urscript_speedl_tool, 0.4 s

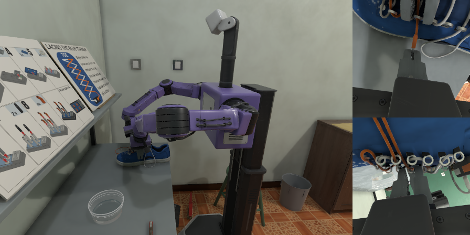R -201 466 912, 35 63 -70, 93 -17 31, 12. L -175 490 848, -11 94 33, 95 0 32, 2. Base. Camera 567, 1 31 95, 100 -2 0

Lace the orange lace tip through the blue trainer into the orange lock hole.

speedl(in_tool([0.000, 0.000, 0.000, 0.00, 0.00, 0.00]), a=5) # right
rq_move(221) # right
speedl(in_tool([-0.056, -0.012, -0.100, 0.09, -0.15, 0.01]), a=5) # left
rq_move(255) # left
set_base([0.000, 0.000, 0.000])
